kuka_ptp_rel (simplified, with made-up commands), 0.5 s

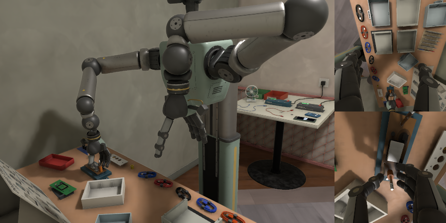R joints 88 40 -117 103 -65 -6 -53, 465 -229 56, -6 -3 -100, -90 -42 7, 29, tips 0 -24 145, 23 23 147, 0 22 146, -23 22 146. L joints 142 60 -127 127 -84 24 -30, 415 323 349, 1 1 -100, 100 0 1, 126, tips 0 76 145, 23 -74 147, 0 -74 147, -23 -74 147. Torso joints 811. Base. Camera 812 806 645, -57 -77 -30, -79 61 -5

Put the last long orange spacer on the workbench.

R: GRIP(15.5)
R: SET_thumb({thumb_x 0.0, thumb_y 8.1, thumb_z 0.1})
R: SET_index({index_x 0.0, index_y -9.3, index_z 0.1})
R: SET_middle({middle_x 0.0, middle_y -8.2, middle_z 0.1})
R: SET_ring({ring_x 0.0, ring_y -7.5, ring_z 0.0})
L: PTP_REL {A1 -0.02, A2 -0.01, A3 -0.01, A4 -0.06, A5 0.01, A6 0.00, A7 -0.04}
